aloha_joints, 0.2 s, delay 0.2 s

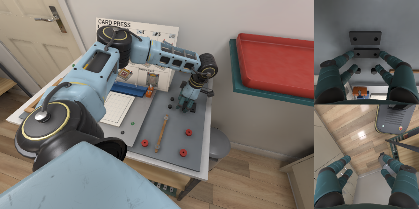R joints 139 91 -129 133 97 -98 -54, 335 -325 152, 0 1 -100, -13 99 1, 70, tips 19 -43 131, 19 43 131, -19 43 131, -19 -43 131. L joints 94 47 -109 91 -91 87 -106, 484 286 32, -12 20 -97, -86 -52 0, 55, tips 18 35 131, 19 -36 131, -19 -29 131, -19 29 131. Torso joints 637. Base. Head 47 50. Camera 104 55 533, 44 47 -77, 73 -68 0
[1.637, 0.826, -1.903, 1.583, -1.595, 1.516, -1.843, 0.49, 0.018, 0.035, 0.131, 0.019, -0.036, 0.131, -0.019, -0.029, 0.131, -0.019, 0.029, 0.131, 2.429, 1.581, -2.248, 2.324, 1.694, -1.707, -0.945, 0.63, 0.019, -0.043, 0.131, 0.019, 0.043, 0.131, -0.019, 0.043, 0.131, -0.019, -0.043, 0.131, 0.637, 0.000, 0.000, 0.000, 0.818, 0.872]

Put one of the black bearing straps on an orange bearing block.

[1.634, 0.823, -1.907, 1.582, -1.599, 1.515, -1.841, 0.33, 0.018, 0.020, 0.128, 0.019, -0.014, 0.127, -0.019, -0.010, 0.126, -0.019, 0.010, 0.126, 2.429, 1.578, -2.248, 2.322, 1.696, -1.706, -0.944, 0.63, 0.019, -0.043, 0.131, 0.019, 0.043, 0.131, -0.019, 0.043, 0.131, -0.019, -0.043, 0.131, 0.637, 0.000, 0.000, 0.000, 0.817, 0.872]
